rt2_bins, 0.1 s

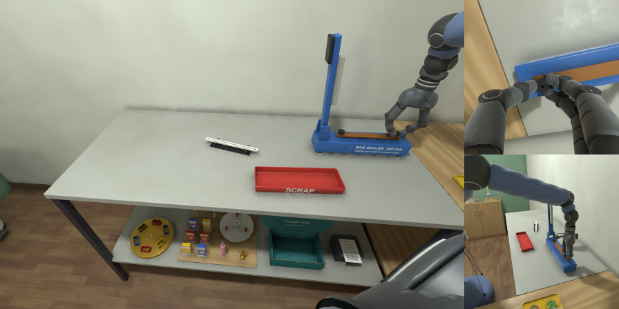R 497 -931 102, 0 0 -100, 71 70 0, 14, tips 0 -20 176, 15 17 178, -15 16 177. Camera 129 -45 589, 69 -32 -65, -42 -91 -1

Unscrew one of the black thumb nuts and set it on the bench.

0 128 128 127 128 129 169 255 128 128 128 128 128 128 128 128 128
